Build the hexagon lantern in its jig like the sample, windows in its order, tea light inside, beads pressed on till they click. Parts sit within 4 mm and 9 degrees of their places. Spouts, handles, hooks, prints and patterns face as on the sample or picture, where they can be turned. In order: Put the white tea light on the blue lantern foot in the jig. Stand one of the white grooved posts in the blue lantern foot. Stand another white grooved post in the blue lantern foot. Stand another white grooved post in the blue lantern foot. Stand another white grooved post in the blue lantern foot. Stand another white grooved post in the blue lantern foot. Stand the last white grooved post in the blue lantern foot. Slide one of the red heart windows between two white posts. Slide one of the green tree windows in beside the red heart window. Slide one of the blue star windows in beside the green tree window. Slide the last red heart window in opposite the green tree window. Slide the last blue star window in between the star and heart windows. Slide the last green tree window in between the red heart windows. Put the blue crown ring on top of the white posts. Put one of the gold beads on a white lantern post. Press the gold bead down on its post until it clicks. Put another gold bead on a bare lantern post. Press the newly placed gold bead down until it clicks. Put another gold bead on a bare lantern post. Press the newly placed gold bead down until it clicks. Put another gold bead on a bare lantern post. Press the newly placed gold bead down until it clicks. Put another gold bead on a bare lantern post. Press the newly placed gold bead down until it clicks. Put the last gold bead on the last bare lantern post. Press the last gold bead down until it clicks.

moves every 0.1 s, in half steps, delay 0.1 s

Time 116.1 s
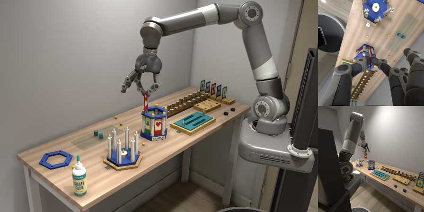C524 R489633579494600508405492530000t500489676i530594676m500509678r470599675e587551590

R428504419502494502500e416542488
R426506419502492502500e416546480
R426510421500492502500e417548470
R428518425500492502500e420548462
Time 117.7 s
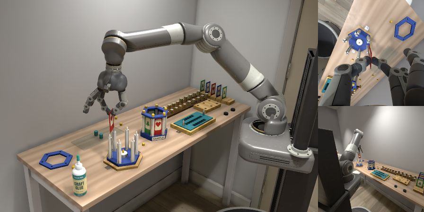C524 R459641546491599509402490518000t500489676i530594676m500509678r470599675e556570578

R500514500
R500516502
R500514502
hold
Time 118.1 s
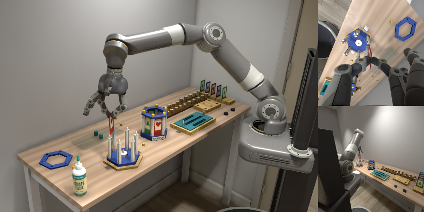C524 R459644546491599509402489518000t500489676i530594676m500509678r470599675e556570579

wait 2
R500502502
R500504502498500500500
R500506500
R500506500
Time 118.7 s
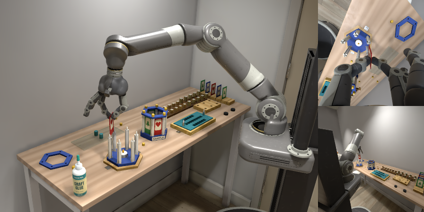C524 R459645547491599508402489518000t500489676i530594676m500509678r470599675e556570580

R500504498498500500500
R500502500496500500500
R502502504494500501500
R502504504494500501500
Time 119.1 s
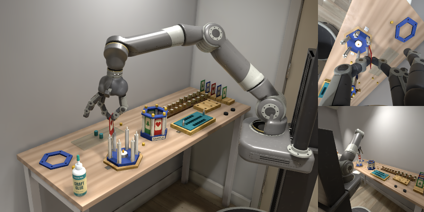C524 R459646547490599506402489519000t500489676i530594676m500509678r470599675e556570581

R501506508494500503500
R501508508492500501500
hold
R500500502
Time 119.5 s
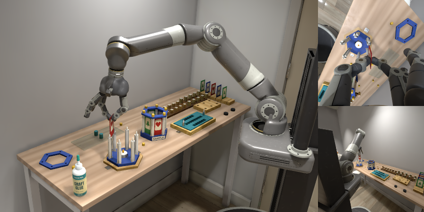C524 R459647548490599501402489519000t500489676i530594676m500509678r470599675e558570584

hold
hold
R500522502
R500546500
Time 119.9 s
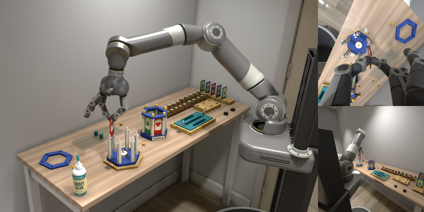C524 R459647548490599501402490519000t500489676i530594676m500509678r470599675e558570585

R500562500e490518517
R500566500e488520517
R500564502e487520513
R500556500e491516509
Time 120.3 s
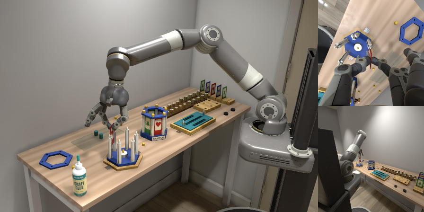C524 R459659548490599501402490519000t500489676i530594676m500509678r470599675e555573587

R502542500e493512509
R502526500
R500510500
R500502500
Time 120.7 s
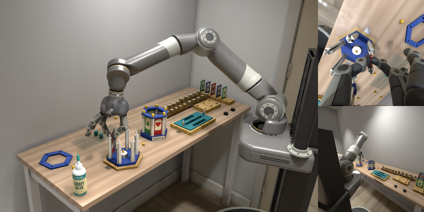C524 R459669548490599501402490519000t500489676i530594676m500509678r470599675e553576589

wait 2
Rt500506498m500492497
Rt500502499m500497499
Rt500499500m500501500
Rt500498500m500502500
Rt500496500m500503500
Rt500495500m500504500
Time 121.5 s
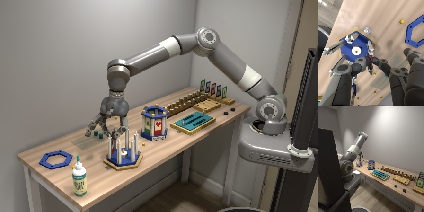C524 R459669548490599501402490519000t500487676i530594676m500511678r470599675e553576589

Rt500494500i500513493m500506500r500512492
Rt500496500i500522488r500519488
Rm500503500r500519487
Ri500513492r500514490
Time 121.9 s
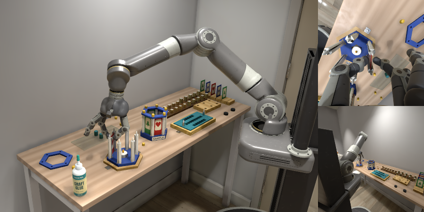C524 R459669548490599501402490519011t500482676i530605670m500516678r470609669e553576589

Ri500510492
Ri500509493r500505496
Rr500504497
hold
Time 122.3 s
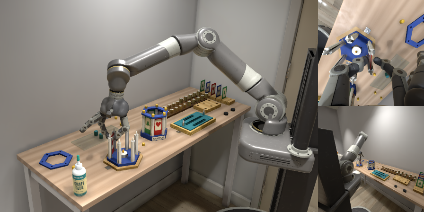C524 R459669548490599501402490519012t500481676i530622659m500517678r470622659e553576589

hold
R500472500
R502446502
R513434507
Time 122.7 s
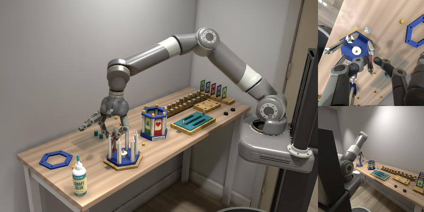C524 R459667548490599501402490519012t500481676i530625657m500517678r470624657e554576588

R528440519500504500500
R548452541500508500500
R568466559500510500500e570452535
R577478569500510498500e576454541
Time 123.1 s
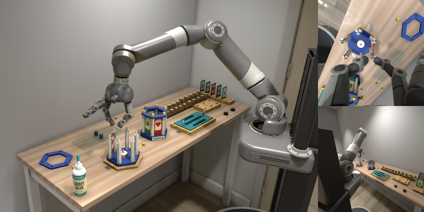C524 R465654553489599501403489522013t500481676i530625657m500517678r470624657e562567590

R578488575500510498500e578456532
R576496575500508498500e579460524
R576500577500508498500e578466518
R574502579500508498500e576468514
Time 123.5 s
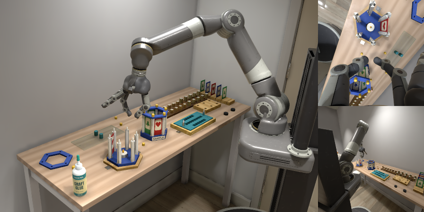C524 R482651569489599502405489529013t500481676i530625657m500517678r470624657e580557597

R574502579500508496500
R574504579500508496500
R572506579500508498500
R570506579500506498500
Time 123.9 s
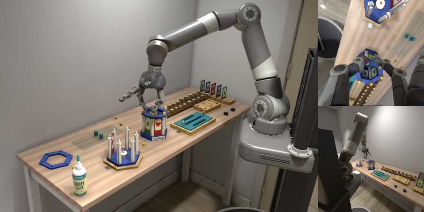C524 R499652586490599502407490534013t500481676i530625657m500517678r470624657e598550599

R570506581500506498500e562484494
R570506581500508498500e558486492
R570506581500508498500e551488487
R570508579500506498500e545488485
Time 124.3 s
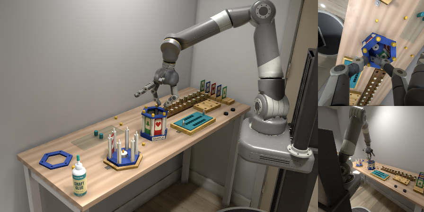C524 R514653604490600503409490539013t500481676i530625657m500517678r470624657e612545596

R569508582500506498500e541492488
R569508582500508498500e537494490
R569508582502508498500e534496495
R569508582502506498500
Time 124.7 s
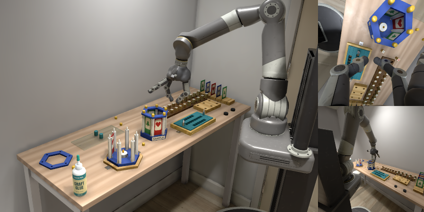C524 R530655622491600503411491544013t500481676i530625657m500517678r470624657e621544593

R569508584500506500500
R569508582500506500500
R569508582502506498500
R569508582502506498500e530510523
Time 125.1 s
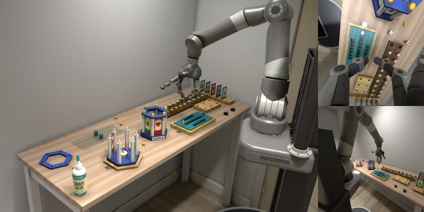C524 R545657640491600503413491548013t500481676i530625657m500517678r470624657e628544594

R569508584500506500500
R569508584500506500500e520510522
R567510582502506498500e499504510
R565508582502506498500e497506512
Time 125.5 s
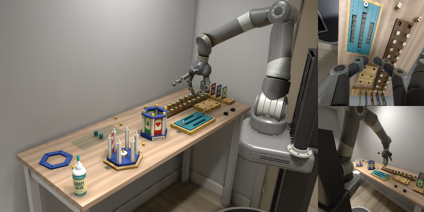C524 R562659661491600503415491552013t500481676i530625657m500517678r470624657e634546600

R567508582502506498500e513512525
R569510584502506500500
R569510584502506500500
R567508582500508500500e511520533
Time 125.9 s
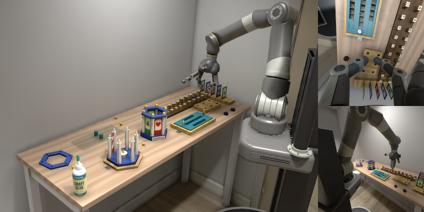C524 R575661677492600504417491556013t500481676i530625657m500517678r470624657e637549605

R567508582500506498500
R567510582502506498500
R569510584502506500500
R569510584502506500500
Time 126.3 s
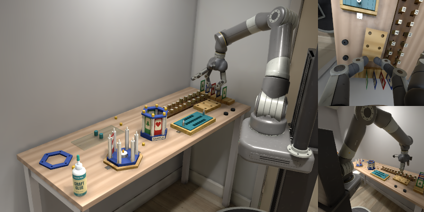C524 R590663695493600504420492560013t500481676i530625657m500517678r470624657e640555614

R567510582502506498500
R564512580502508500500e521540544
R562512574502508500500e522542542
R548512557502506500500
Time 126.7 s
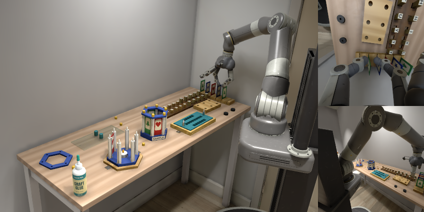C524 R605665713493600504423492563013t500481676i530625657m500517678r470624657e645563624

R528510535502504500500
R514506517502502498500
hold
hold
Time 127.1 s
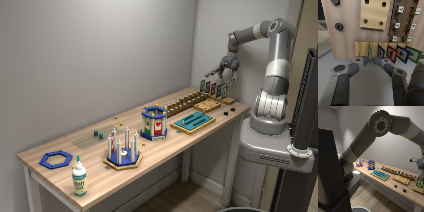C524 R612667723493600505425492566013t500481676i530625657m500517678r470624657e647569630

hold
hold
R498516500
R498530500
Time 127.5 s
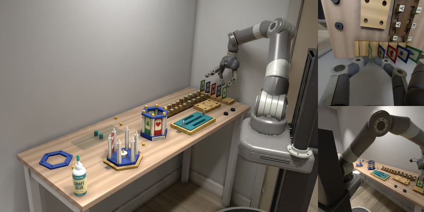C524 R612667723494600505425492566013t500481676i530625657m500517678r470624657e647569629

R500534500500502500500
R500528500
R500514498
hold
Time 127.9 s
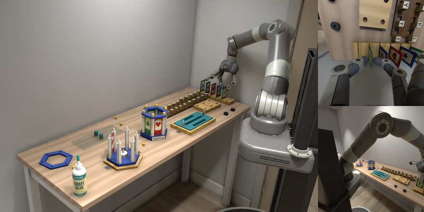C524 R612674723494600505426492567013t500481676i530625657m500517678r470624657e647571631

hold
Rt500504500m500495500
hold
R500500500t500504500m500494500
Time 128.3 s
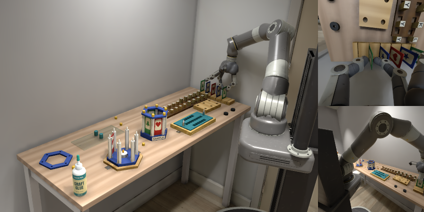C524 R612674723494600506426492567011t500482676i530625657m500516678r470624657e647571631

Rt500504500m500494500
Rt500504500m500494500
Rt500504500
Rt500501500m500498499
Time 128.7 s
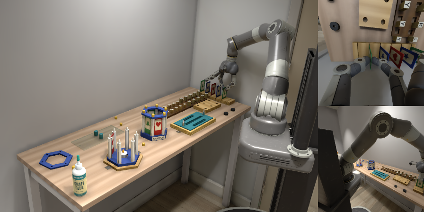C524 R612674723494600506426492567000t500486676i530625657m500509679r470624657e647571631

Rt500503499i500498501m500494497r500497502
Rt500504498i500494505m500491496r500493506
Rt500505498i500493506m500491496r500492506
Ri500492506r500492506
Ri500492506r500492506
